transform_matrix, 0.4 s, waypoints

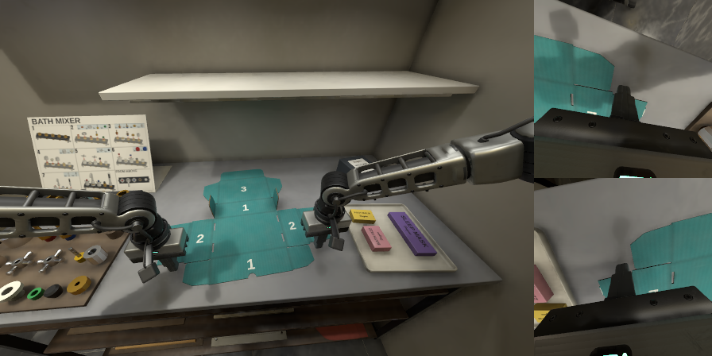R 391 -199 828, 0 0 -100, -2 100 0, 0. L 381 198 829, 0 0 -100, -2 100 0, 0. Base. Head -8 38. Camera 126 -12 1293, 78 -11 -62, -14 -99 0
right matrix: -1.000 -0.022 0.000 0.391 -0.022 1.000 0.003 -0.199 0.000 0.003 -1.000 0.828; gripper: 0.000
left matrix: -1.000 -0.025 -0.003 0.381 -0.025 1.000 0.000 0.198 0.003 0.000 -1.000 0.829; gripper: 0.000
base: 0.000 0.000 0.000
head: -0.140 0.664

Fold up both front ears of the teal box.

right matrix: -1.000 -0.022 0.001 0.388 -0.022 1.000 0.005 -0.196 -0.001 0.005 -1.000 0.815
left matrix: -1.000 -0.024 -0.003 0.378 -0.024 1.000 -0.001 0.194 0.003 -0.001 -1.000 0.815
